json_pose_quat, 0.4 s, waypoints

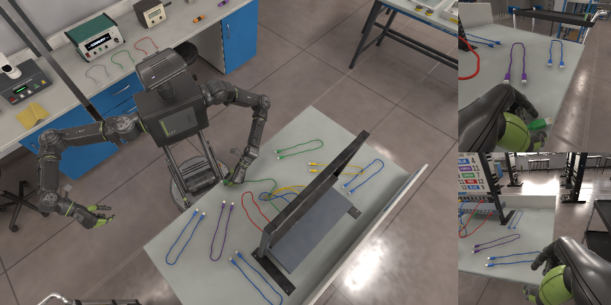R 330 -421 287, -12 63 -77, 98 18 0, 14, tips 15 26 124, 15 67 125, 6 44 74, -10 40 66, -22 39 60. L 310 110 14, -30 -57 -76, -88 47 0, 14, tips 15 -27 124, 15 -67 125, 6 -43 74, -10 -40 66, -21 -39 60. Base. Camera 859 -54 1322, -47 17 -87, 44 90 -6
{"right": {"position": [0.330, -0.421, 0.287], "rotation": [0.261, -0.603, -0.722, -0.216], "gripper": 0.014, "thumb": [0.015, 0.026, 0.124], "index": [0.015, 0.067, 0.125], "middle": [0.006, 0.044, 0.074], "ring": [-0.010, 0.040, 0.066], "little": [-0.022, 0.039, 0.060]}, "left": {"position": [0.310, 0.110, 0.014], "rotation": [0.295, 0.484, -0.805, 0.177], "gripper": 0.014, "thumb": [0.015, -0.027, 0.124], "index": [0.015, -0.067, 0.125], "middle": [0.006, -0.043, 0.074], "ring": [-0.010, -0.040, 0.066], "little": [-0.021, -0.039, 0.060]}, "base": [0.000, 0.000, 0.000]}

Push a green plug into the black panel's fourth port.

{"right": {"thumb": [0.015, 0.027, 0.124], "middle": [0.006, 0.044, 0.073], "little": [-0.021, 0.039, 0.060]}, "left": {"position": [0.311, 0.110, 0.017], "rotation": [0.294, 0.484, -0.805, 0.177], "gripper": 0.004, "thumb": [0.015, -0.034, 0.124], "index": [0.015, -0.059, 0.125], "middle": [0.006, -0.044, 0.074]}}
